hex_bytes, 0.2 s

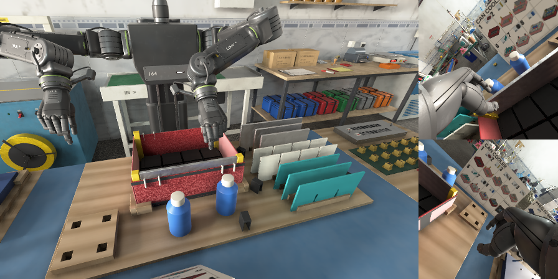R -354 275 459, 0 100 0, 28 0 -96, 21, tips 12 16 104, 13 63 105, 5 37 62, -8 34 55, -18 33 50. L 2 302 473, 3 100 -5, -33 6 94, 14, tips 12 -21 104, 13 -57 105, 5 -37 62, -8 -34 55, -18 -32 50. Base. Camera 482, 1 52 85, 100 -1 0

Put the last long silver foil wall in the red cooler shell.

800800800800800800BE78008008008008008008008008008008008008008008005E28F77F47F7809820D37800800800800800800800800800800800800800800800800800800
